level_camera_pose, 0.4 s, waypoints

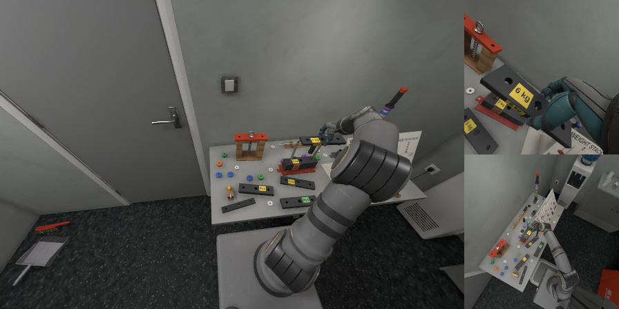R 410 479 510, -1 100 0, 5 0 100, 42, tips 13 13 105, 17 67 105, 3 70 105. Base. Camera 790, 0 75 66, 100 0 0
R602620377499600500505500600042t500500500i500500500m500500500 B500500500

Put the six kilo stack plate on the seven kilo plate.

R602619393500600501498499600028t503535489i500477495m500487498
